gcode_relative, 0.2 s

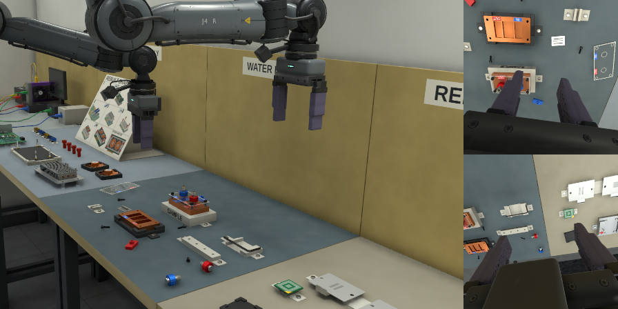R 470 -334 314, 0 0 -100, 0 -100 0, 94. L 343 91 197, 0 0 -100, 15 99 1, 50. Base. Camera -278 -1084 505, 59 76 -25, 79 -61 3

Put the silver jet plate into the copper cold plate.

T2 G91 G1 X-21.8 Y-5.0 Z-9.7 A-0.2 B-0.1 C-0.8 S50.3
